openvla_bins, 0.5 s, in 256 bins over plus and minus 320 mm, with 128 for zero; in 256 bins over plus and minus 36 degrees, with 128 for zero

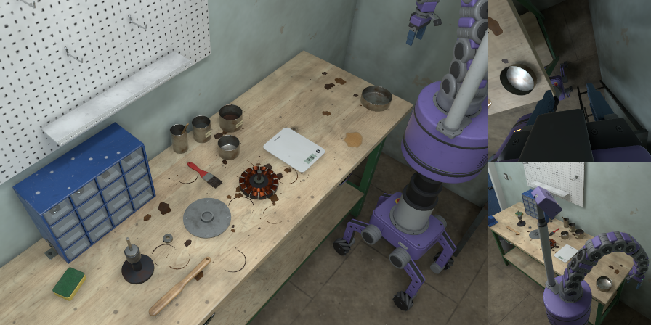R 782 -567 2084, 0 66 75, 76 -48 43, 65. Base. Camera 2323, 1 -66 -75

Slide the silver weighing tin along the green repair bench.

96 164 121 130 127 129 21 128 128 128
